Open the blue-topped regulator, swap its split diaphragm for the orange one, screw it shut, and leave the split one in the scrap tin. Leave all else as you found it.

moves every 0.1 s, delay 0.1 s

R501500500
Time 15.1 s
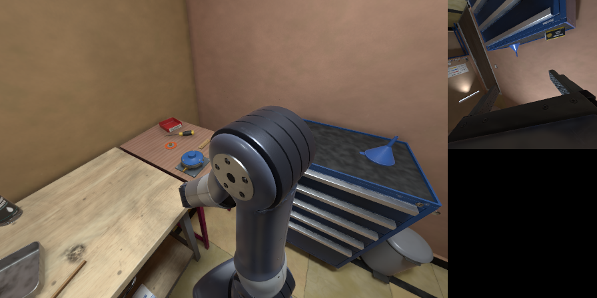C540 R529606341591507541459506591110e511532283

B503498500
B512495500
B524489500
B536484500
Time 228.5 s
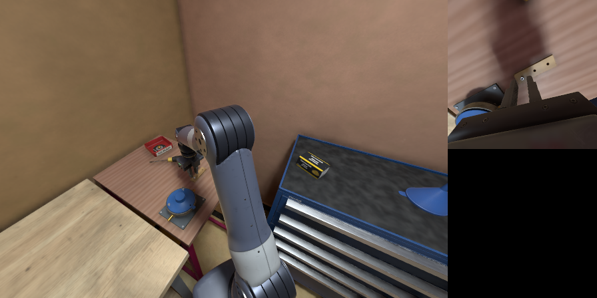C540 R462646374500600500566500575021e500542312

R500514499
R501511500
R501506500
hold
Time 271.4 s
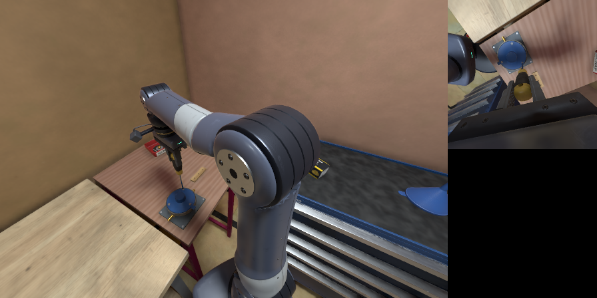C540 R455600349500600500431500573030e512531285

R500504499500559501500
R500504500499560501500
R500504500499560501500
R500504500500560501500
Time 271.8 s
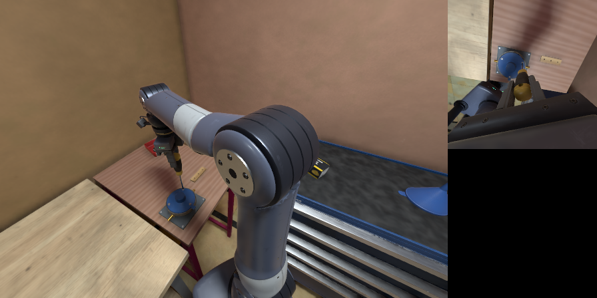C540 R455600349500600501512499599030e512531285

R500504500500559501500
R500504501500560501500
R500504501500560502500
R501504501500560502500
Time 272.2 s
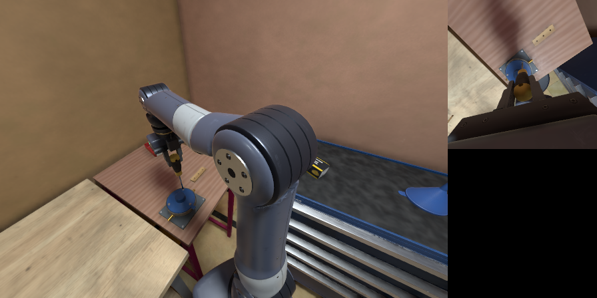C540 R455600349501600500584499554030e511531286

R501504501500560501500
R500504501500560501500
R500504501500559501500
R501504501500560501500
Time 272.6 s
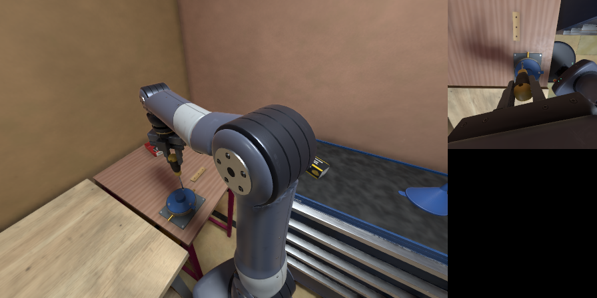C540 R455600349500600500595500469030e511531286

R501504501500561501500
R501504500500560501500
R501504500500560501500
R501504500500555501500
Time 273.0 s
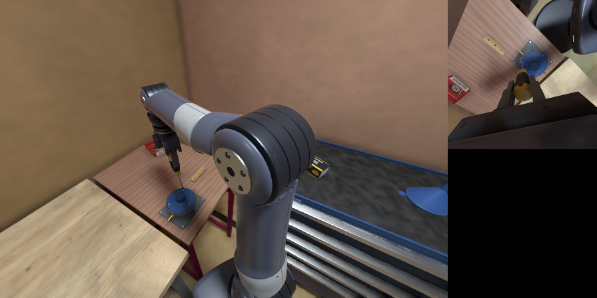C540 R455600349500600500536500407030e511531286

R501504500500536500500
hold
R501504500500503500500
hold
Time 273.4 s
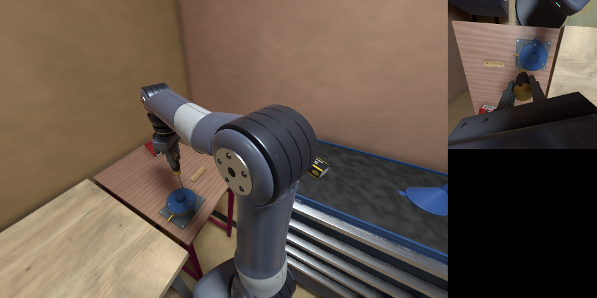C540 R455600349500600500485500401030e512531286

R501503500
R501499500
R501495500500497500500
R501494500500476499500
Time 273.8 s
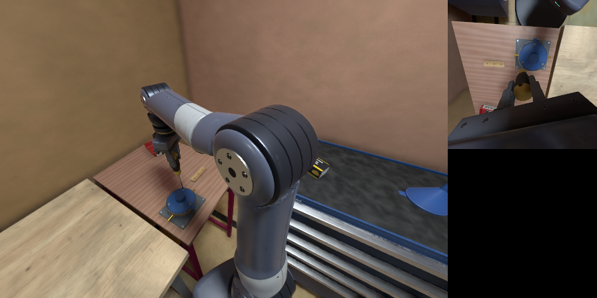C540 R455600349500600500485500401030e512531285

R500497500500454499500
R500499500500444499500
R500499500500441500500
R500499500500441500500
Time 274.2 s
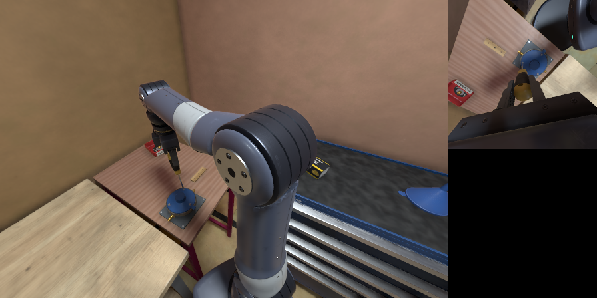C540 R455599349500600500550500413030e512531286

R501500499500441499500
R501500499500441499500
R501500499500442499500
R501499500500442499500
